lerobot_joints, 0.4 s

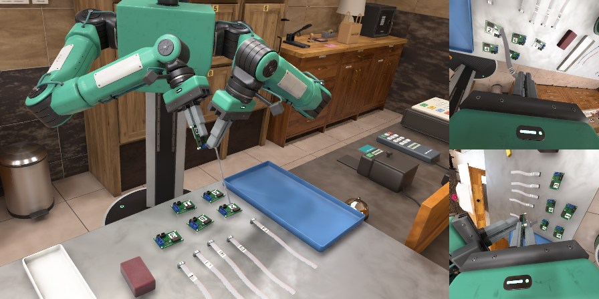R joints 70 8 -59 100 -138 90 -70, 636 100 238, 56 34 -75, -41 -67 -61, 6. L joints 75 30 -53 85 -94 101 97, 665 132 231, 1 -36 -93, 71 -65 26, 4. Torso joints 587. Camera 1416 43 608, -88 13 -46, 10 99 9
{"right_j1.pos": 69.8, "right_j2.pos": 8.3, "right_j3.pos": -58.8, "right_j4.pos": 100.0, "right_j5.pos": -137.9, "right_j6.pos": 90.2, "right_j7.pos": -69.5, "right_grip.pos": 5, "left_j1.pos": 74.8, "left_j2.pos": 29.6, "left_j3.pos": -52.9, "left_j4.pos": 85.0, "left_j5.pos": -93.6, "left_j6.pos": 100.9, "left_j7.pos": 96.9, "left_grip.pos": 4, "t1.pos": 586.6}

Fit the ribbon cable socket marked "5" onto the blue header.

{"right_j1.pos": 69.7, "right_j2.pos": 8.3, "right_j3.pos": -58.5, "right_j4.pos": 100.4, "right_j5.pos": -138.7, "right_j6.pos": 88.7, "right_j7.pos": -69.5, "right_grip.pos": 0, "left_j1.pos": 73.7, "left_j2.pos": 29.1, "left_j3.pos": -53.5, "left_j4.pos": 86.0, "left_j5.pos": -93.9, "left_j6.pos": 100.0, "left_j7.pos": 97.7, "left_grip.pos": 7, "t1.pos": 586.6}
